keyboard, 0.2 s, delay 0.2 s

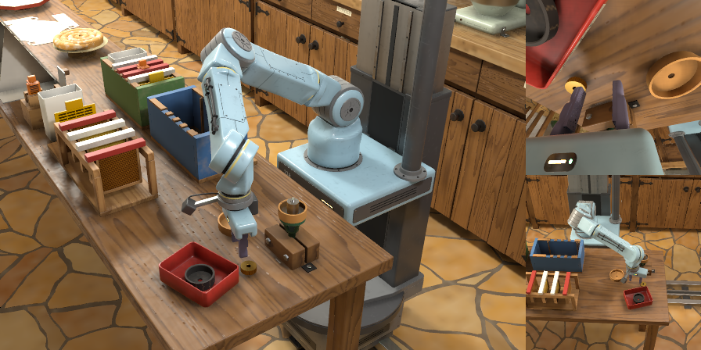R -52 795 1018, 0 100 0, -32 0 95, 42. Base. Camera 1657, 0 53 85, 100 0 0

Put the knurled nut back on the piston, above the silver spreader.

> d5 s12 q1
